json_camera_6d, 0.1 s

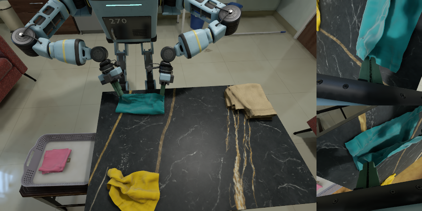R -195 -63 848, 38 85 36, 91 -27 -32, 2. L 18 -48 848, -13 93 34, -1 -35 94, 2. Base. Camera 1471, 1 -58 -81
{"right": {"position": [-0.195, -0.063, 0.848], "rotation": [0.176, -0.449, 0.876, 0.909, -0.268, -0.320], "gripper": 0.002}, "left": {"position": [0.018, -0.048, 0.848], "rotation": [-0.991, -0.123, -0.052, -0.006, -0.346, 0.938], "gripper": 0.002}, "base": [0.000, 0.000, 0.000]}

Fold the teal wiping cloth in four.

{"right": {"position": [-0.194, -0.069, 0.865], "rotation": [0.194, -0.413, 0.890, 0.906, -0.271, -0.324], "gripper": 0.001}, "left": {"position": [0.018, -0.053, 0.864], "rotation": [-0.992, -0.120, -0.042, -0.002, -0.310, 0.951], "gripper": 0.000}, "base": [0.000, 0.000, 0.000]}
